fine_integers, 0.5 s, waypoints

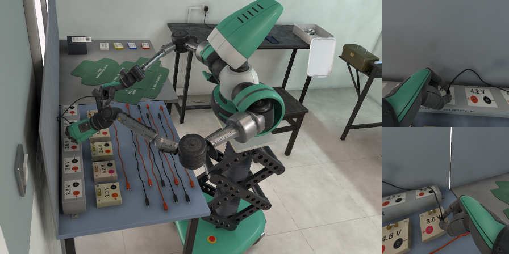R 584 -265 62, 39 46 -80, 77 -63 1, 0, tips 16 37 124, 16 59 125, 6 45 62, -10 43 55, -22 42 51. L 714 -8 98, 21 -57 -80, -94 -35 0, 0, tips 16 -36 124, 17 -58 125, 6 -45 63, -10 -43 56, -22 -42 51. Base. Camera 677 1140 972, -29 -76 -58, -95 28 12
58367,-26533,6191,-24847,-11828,-8410,19,1599,3658,12417,1617,5852,12550,637,4503,6235,-994,4321,5547,-2190,4198,5076,71382,-825,9805,21977,-15219,7347,39,1605,-3629,12402,1655,-5840,12518,649,-4497,6256,-1015,-4324,5576,-2194,-4220,5074,0,0,0

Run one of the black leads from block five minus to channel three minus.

58466,-26490,4906,-24857,-11815,-8343,0,2010,7200,10611,2381,2239,10540,643,4493,6291,-979,4328,5559,-2143,4218,5144,71467,-802,8520,21995,-15205,7296,0,2004,-7052,10598,2275,-2513,10599,649,-4497,6356,-1002,-4332,5660,-2139,-4225,5062,0,4,0
